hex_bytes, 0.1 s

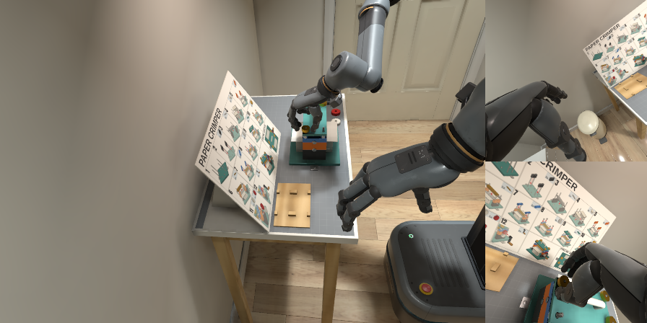R 97 663 812, 0 100 0, -91 0 42, 30, tips 17 23 123, 26 70 124, 6 70 125, -13 40 66. L 160 450 336, 0 100 1, 100 0 -9, 96, tips 17 13 122, 29 -106 123, 6 -107 125, -18 -107 121. Base. Camera 1609, -9 69 72, 99 14 0

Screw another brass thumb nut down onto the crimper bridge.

7FD7FA7FE82A7ED592B0F800800800800800800800800800800800800800800800800800800000800800800800800800800800800800800800800800800
